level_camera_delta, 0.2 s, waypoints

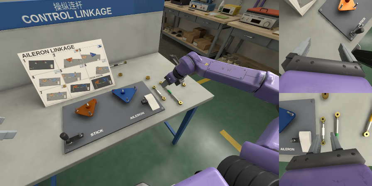R 154 445 506, -28 88 38, 81 0 58, 34. L -497 394 207, 28 85 45, 85 0 -53, 94. Base. Head -20 46. Camera 543, 0 72 70, 100 0 0

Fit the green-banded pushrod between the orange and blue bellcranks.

R545529504499517499500 L500500500500500500500 B500500500
